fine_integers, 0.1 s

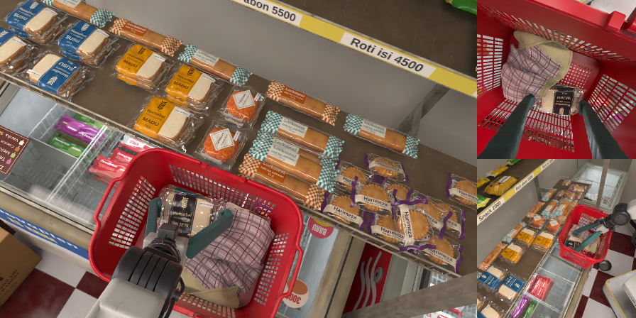R 485 559 913, 35 49 -80, -86 50 -7, 160. Camera 360 233 1836, 29 41 -86, 92 -37 13
48489,55941,91300,-12858,21735,3403,16022

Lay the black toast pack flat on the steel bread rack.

48417,56018,91281,-12859,21736,3401,12021
